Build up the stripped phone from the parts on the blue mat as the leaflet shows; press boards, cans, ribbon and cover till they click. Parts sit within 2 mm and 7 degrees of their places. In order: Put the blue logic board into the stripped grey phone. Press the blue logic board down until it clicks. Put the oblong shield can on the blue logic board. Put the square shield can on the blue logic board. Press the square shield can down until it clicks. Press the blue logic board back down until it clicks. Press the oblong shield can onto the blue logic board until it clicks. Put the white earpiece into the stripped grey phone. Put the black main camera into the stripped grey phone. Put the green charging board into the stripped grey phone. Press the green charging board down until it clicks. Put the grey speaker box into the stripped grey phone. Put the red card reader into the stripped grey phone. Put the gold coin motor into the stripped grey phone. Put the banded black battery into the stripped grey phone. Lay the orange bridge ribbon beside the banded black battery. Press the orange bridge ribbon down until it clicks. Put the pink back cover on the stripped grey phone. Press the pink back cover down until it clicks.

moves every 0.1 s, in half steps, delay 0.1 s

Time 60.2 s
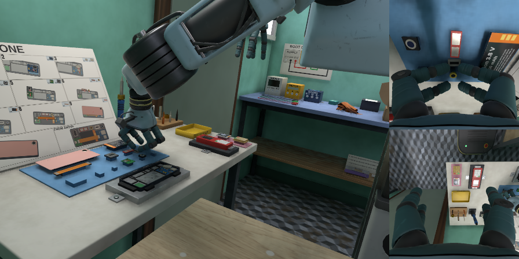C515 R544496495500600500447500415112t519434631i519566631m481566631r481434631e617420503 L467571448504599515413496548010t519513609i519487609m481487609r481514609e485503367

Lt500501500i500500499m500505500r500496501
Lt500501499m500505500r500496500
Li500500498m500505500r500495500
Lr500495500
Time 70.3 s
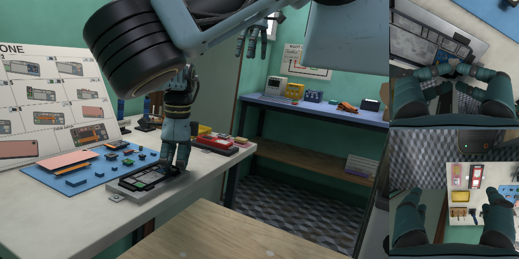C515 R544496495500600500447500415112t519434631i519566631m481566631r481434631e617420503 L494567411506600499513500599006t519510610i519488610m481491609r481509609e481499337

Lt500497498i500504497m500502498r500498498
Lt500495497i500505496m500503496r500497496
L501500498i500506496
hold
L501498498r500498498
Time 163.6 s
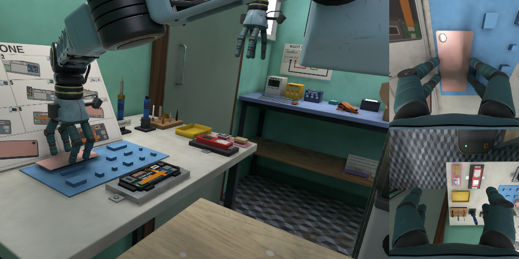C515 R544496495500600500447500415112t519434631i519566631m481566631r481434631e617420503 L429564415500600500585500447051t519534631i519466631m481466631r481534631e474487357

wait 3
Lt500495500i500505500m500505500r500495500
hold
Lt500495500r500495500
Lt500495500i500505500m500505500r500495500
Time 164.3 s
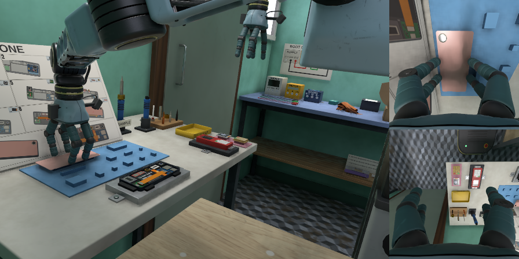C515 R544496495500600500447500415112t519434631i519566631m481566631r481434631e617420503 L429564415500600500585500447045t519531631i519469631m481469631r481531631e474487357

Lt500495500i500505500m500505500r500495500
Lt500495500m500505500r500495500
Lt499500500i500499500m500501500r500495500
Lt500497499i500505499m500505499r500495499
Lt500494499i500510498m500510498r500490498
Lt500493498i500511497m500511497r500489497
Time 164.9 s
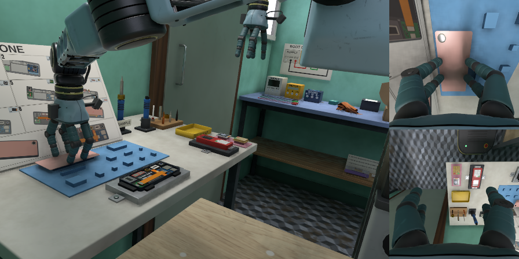C515 R544496495500600500447500415112t519434631i519566631m481566631r481434631e617420503 L429564415500600500585500447039t518527631i519471631m481472631r481527631e474487357

L501496498
L501492498i500505499
L503480499
L505476498
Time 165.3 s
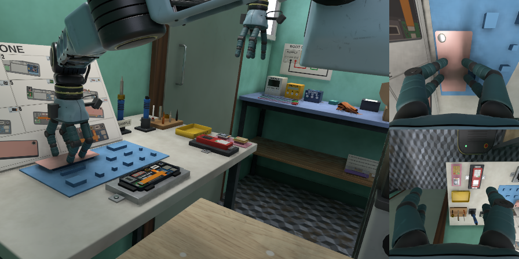C515 R544496495500600500447500415112t519434631i519566631m481566631r481434631e617420503 L429564415500600500585500447023t518520629i519482629m481472631r481527631e473486356

hold
L503490497500502500500
hold
L501498498
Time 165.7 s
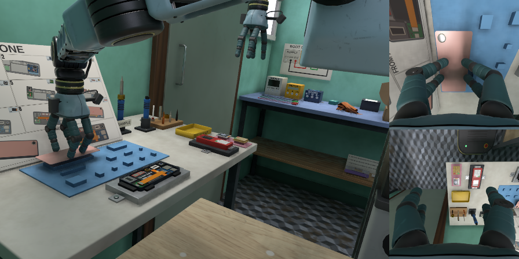C515 R544496495500600500447500415112t519434631i519566631m481566631r481434631e617420503 L430561415500600500584500446022t518520629i519482629m481472631r481527631e473485355

hold
hold
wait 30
L503506499
L503512499
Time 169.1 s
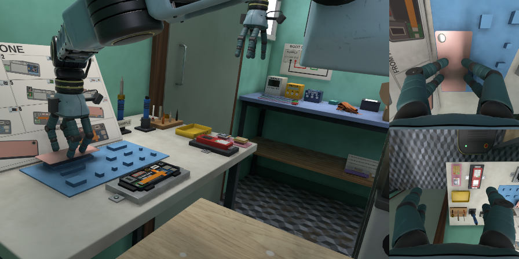C515 R544496495500600500447500415112t519434631i519566631m481566631r481434631e617420503 L430561415500600500584500446022t518520629i519483629m481472631r481527631e473485355

L503516499500498500500
L503514499
L503512499
L501508498
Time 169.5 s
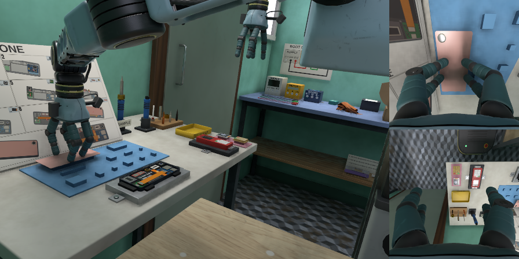C515 R544496495500600500447500415112t519434631i519566631m481566631r481434631e617420503 L430564415500600500585500447022t518520629i519483629m481472631r481527631e473486356

L501504498
hold
hold
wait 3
Lm500511498
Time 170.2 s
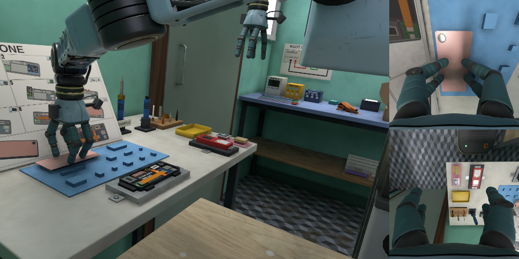C515 R544496495500600500447500415112t519434631i519566631m481566631r481434631e617420503 L430564415500600500585500447022t518520629i519482629m481472631r481527631e474487357

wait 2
Lt500501501i500499501m500510498r500490498
Lt500505501i500494501m500505499r500496499
Lt500511502i500487502m500498500r500503500
Lt500512501i500485502m500494500r500507500
Lt500511501i500488501m500493500r500507500
Lt500508500i500491500m500495500
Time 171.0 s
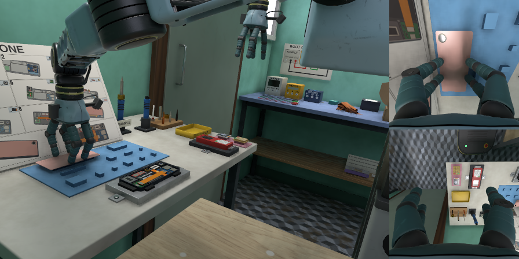C515 R544496495500600500447500415112t519434631i519566631m481566631r481434631e617420503 L430564415500600500585500447042t518530631i519472631m481469631r481530631e474487357

Lt500503500i500495500
Li500498500r500501500
Lt500499500
hold
L501500498
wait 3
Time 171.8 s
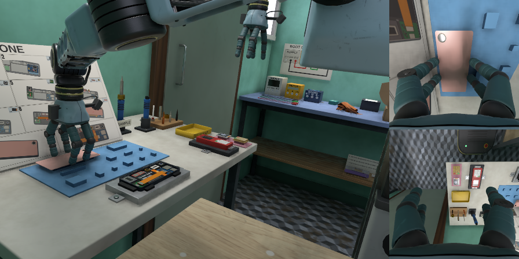C515 R544496495500600500447500415112t519434631i519566631m481566631r481434631e617420503 L430565415500600500585500447053t518534631i519466631m481466631r481534631e474487357

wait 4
Lt500495500i500505500m500505500r500495500
hold
Lt500495500r500495500
Lt500495500i500505500m500505500r500495500
Lt500495500i500505500m500505500r500495500
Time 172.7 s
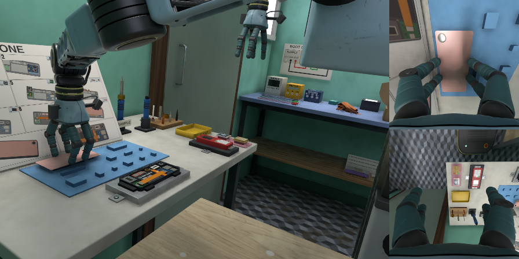C515 R544496495500600500447500415112t519434631i519566631m481566631r481434631e617420503 L430565415500600500585500447045t518530631i519469631m481469631r481531631e474487357

Lt500495500i500505500m500505500r500495500
Lt500495500i500505500m500505500r500495500
Lt501500500i500501500m500501500r500494500
Lt500498500i500502500m500502500r500498500
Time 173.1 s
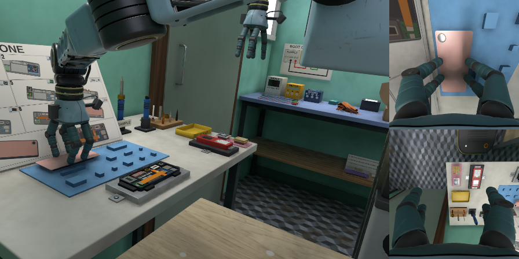C515 R544496495500600500447500415112t519434631i519566631m481566631r481434631e617420503 L430565415500600500585500447038t518527631i519472631m481473631r481527631e474487357

Lt500495498i500507498m500507498r500493498
Lt500492498i500511497m500512497r500489497
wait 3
L501494498
L503486499
L503472497
L510464495
L537466489
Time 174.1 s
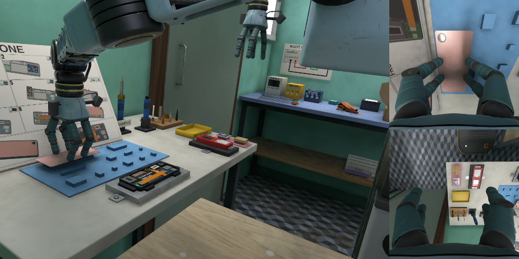C515 R544496495500600500447500415112t519434631i519566631m481566631r481434631e617420503 L430562415500600500585500447038t518527631i519472631m481473631r481527631e473486356

L566472479
L598484470
L618492463
L629498461
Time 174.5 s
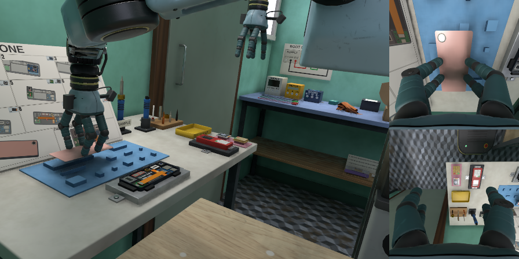C515 R544496495500600500447500415112t519434631i519566631m481566631r481434631e617420503 L441558412499600500585501447038t518527631i519472631m481473631r481527631e472484346

L631500461
L631500461
L631502461
L619502465
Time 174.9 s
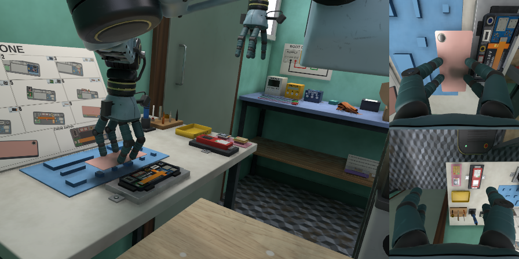C515 R544496495500600500447500415112t519434631i519566631m481566631r481434631e617420503 L463558406499600500585501447038t518527631i519472631m481473631r481527631e474484333

L602504469
L573510479
L544516487
L520516493
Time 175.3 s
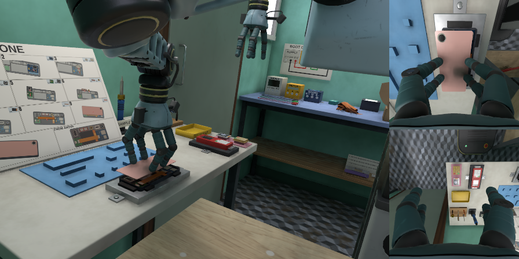C515 R544496495500600500447500415112t519434631i519566631m481566631r481434631e617420503 L480559401500600500585501447038t518527631i519472631m481473631r481527631e477485327

hold
hold
hold
hold
hold
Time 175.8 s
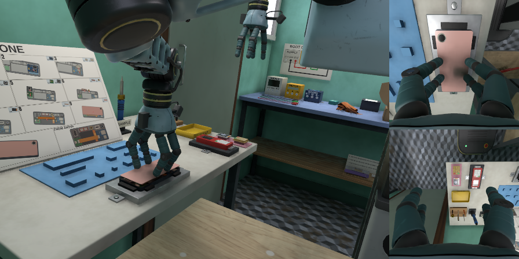C515 R544496495500600500447500415112t519434631i519566631m481566631r481434631e617420503 L481560400500600500585500447038t518527631i519472631m481473631r481527631e477486327

L500500500
hold
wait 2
L503502499
L503506499
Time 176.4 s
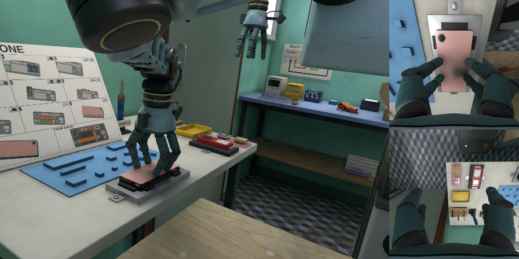C515 R544496495500600500447500415112t519434631i519566631m481566631r481434631e617420503 L481560401500600500585500447038t518527631i519472631m481473631r481527631e477486327

L503506499
L503506499
hold
hold
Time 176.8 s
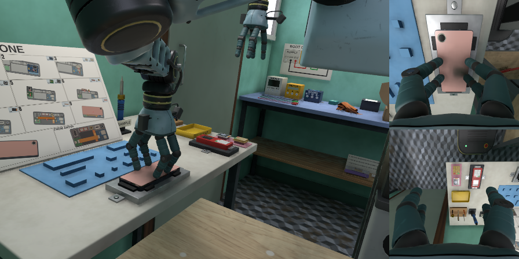C515 R544496495500600500447500415112t519434631i519566631m481566631r481434631e617420503 L481562401500600500585500447038t518527631i519472631m481473631r481527631e477486327

hold
Lm500511497
Lt500495499i500507498m500508498r500493498
Lt500501499i500501499m500501499r500500499
Lt500504500i500497500m500496500r500504500
Lt500505500i500496500r500505500
Li500495500m500495500r500505500
Li500497500m500498500r500503500
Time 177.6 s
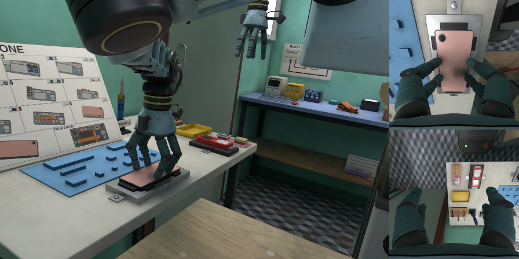C515 R544496495500600500447500415112t519434631i519566631m481566631r481434631e617420503 L481562401500600500585500447044t518530631i519470631m481470631r481530631e477486327

Li500499500r500501500
hold
L500498500
hold
L501496498
L501494498
L501492498
L503490499
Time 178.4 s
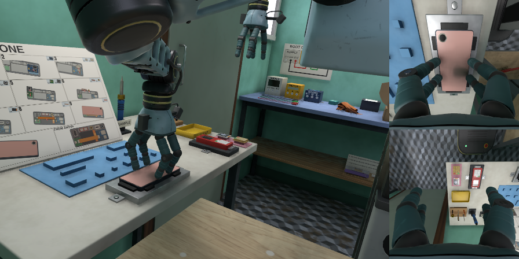C515 R544496495500600500447500415112t519434631i519566631m481566631r481434631e617420503 L481561401500600500585500447047t518532631i519468631m481468631r481532631e477486327

L503490499
L503490499
hold
hold
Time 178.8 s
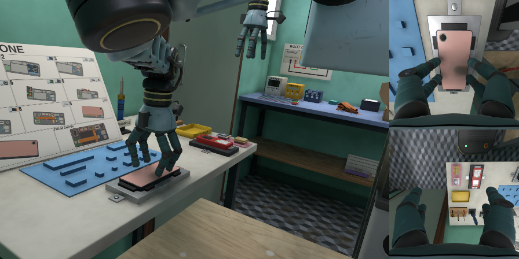C515 R544496495500600500447500415112t519434631i519566631m481566631r481434631e617420503 L481560401500600500585500447047t518532631i519468631m481468631r481532631e477486327

hold
L501502498t500494500i500506500m500506500r500494500
L501504498t500488500i500512500m500512500r500488500
L501506498t500488500m500512500r500488500
L503506499t500498500i500503500m500503500r500497500
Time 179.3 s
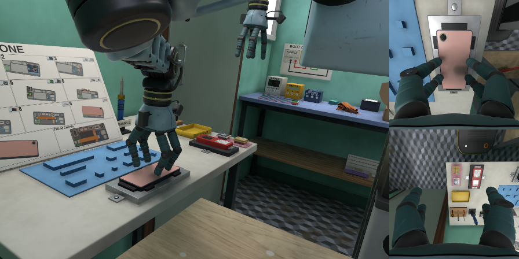C515 R544496495500600500447500415112t519434631i519566631m481566631r481434631e617420503 L481560401500600500585500447038t518526631i519472631m481473631r481527631e477486327

L503506499t500495499i500508498m500508498r500491498
L502508501t500499500i500501500m500502500r500498500
L500510500t500494499i500506499m500507498r500493498
L501512498t500499501i500501501m500500501r500500501
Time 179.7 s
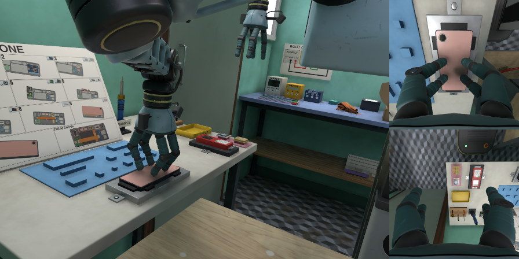C515 R544496495500600500447500415112t519434631i519566631m481566631r481434631e617420503 L481561401500600500585500447023t518519631i519481630m481481630r481518630e477486327

L501514498t500498499i500503499m500503499r500496499
L501516498t500495499i500507498m500508498r500492498
L501518498i500508498
L499518497
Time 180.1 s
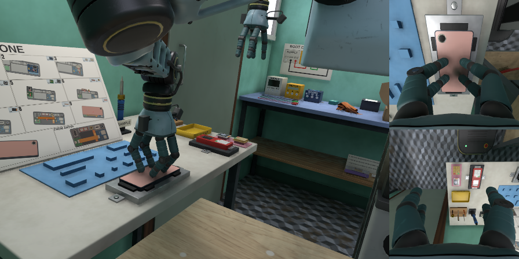C515 R544496495500600500447500415112t519434631i519566631m481566631r481434631e617420503 L481562401500600500585500447015t518516630i519485629m481486629r481514629e477487327

L496518499r500497499
L496518500t500499501i500499501m500499501r500501501
Lt500501501i500497501m500497501r500503501
Li500496502m500496502r500504502
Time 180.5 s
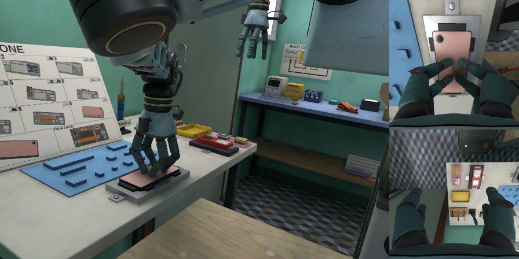C515 R544496495500600500447500415112t519434631i519566631m481566631r481434631e617420503 L482563401501600500584499446009t518515629i519489628m481490628r481511628e478487327

Lt500502502i500495502m500495502r500505502
L496516500i500494502m500494502
L496512500t500502502r500506502
L496506499m500494502
L498498499i500495502
L498492499t500502501
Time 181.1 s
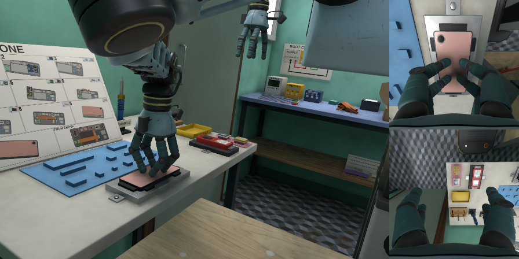C515 R544496495500600500447500415112t519434631i519566631m481566631r481434631e617420503 L481562401501600500584499446015t518516630i519486630m481486629r481514630e477487327

L499482497r500503501
L501476498
L503480497t500501500i500498500m500498501r500502501
Lm500498501
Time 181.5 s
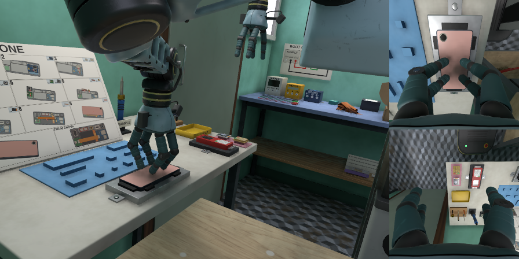C515 R544496495500600500447500415112t519434631i519566631m481566631r481434631e617420503 L481559401500600500585500447019t518518631i519483631m481483630r481517631e477486327

L501496498
Lr500501500
hold
hold
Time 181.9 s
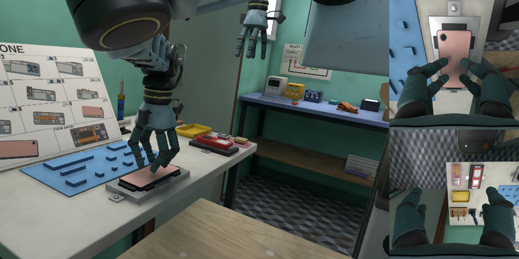C515 R544496495500600500447500415112t519434631i519566631m481566631r481434631e617420503 L481559401500600500585500447021t518518631i519482631m481482631r481518631e477485326

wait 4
L503498499t500502500i500498500m500498500r500502500
L503486499t500514500i500487500m500486500r500513500
L503472499t500525500i500475500m500474500r500525500
L501454498t500534500i500465500m500465500r500535500
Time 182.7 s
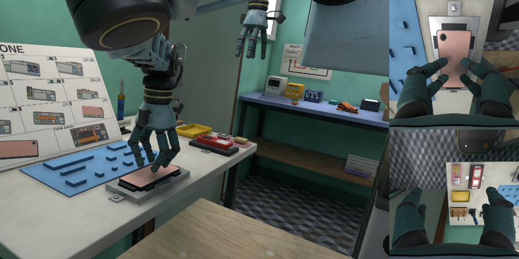C515 R544496495500600500447500415112t519434631i519566631m481566631r481434631e617420503 L481558401500600500585500447027t518522631i519479631m481479631r481521631e477485326

L501438498t500534500i500463500m500462499r500538499
L501424498i500473499m500473499r500527499
L503418497t501513499
L509422495
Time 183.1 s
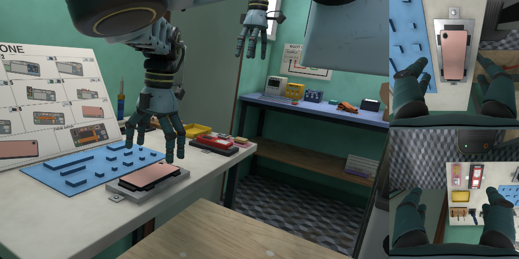C515 R544496495500600500447500415112t519434631i519566631m481566631r481434631e617420503 L481547401500600500585500447109t518563631i519438632m481437632r481562631e476481325

L514434492r500502500
L520458487t500501500
L524480484i500499500
L520494487
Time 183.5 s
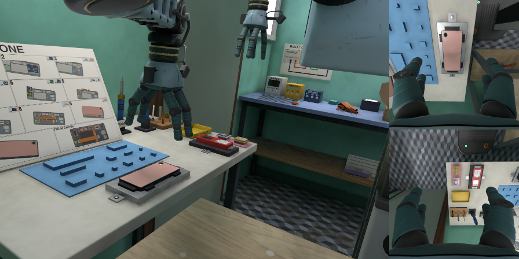C515 R544496495500600500447500415112t519434631i519566631m481566631r481434631e617420503 L483537400500600500585500447112t519566631i519435631m481434631r481566631e476478323

hold
hold
hold
hold
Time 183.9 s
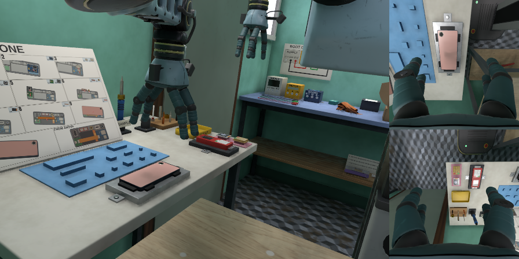C515 R544496495500600500447500415112t519434631i519566631m481566631r481434631e617420503 L485536398500600500585500447112t519566631i519434631m481434631r481566631e476478322

hold
hold
hold
hold
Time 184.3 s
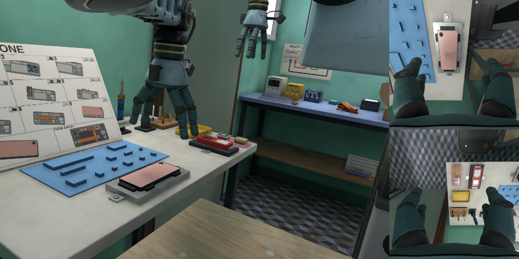C515 R544496495500600500447500415112t519434631i519566631m481566631r481434631e617420503 L485536398500600500585500447112t519566631i519434631m481434631r481566631e476478322

hold
hold
hold
hold
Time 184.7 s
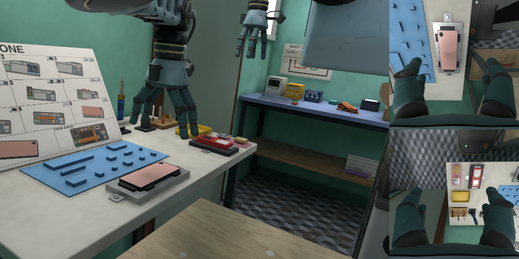C515 R544496495500600500447500415112t519434631i519566631m481566631r481434631e617420503 L485536398500600500585500447112t519566631i519434631m481434631r481566631e476478322

done
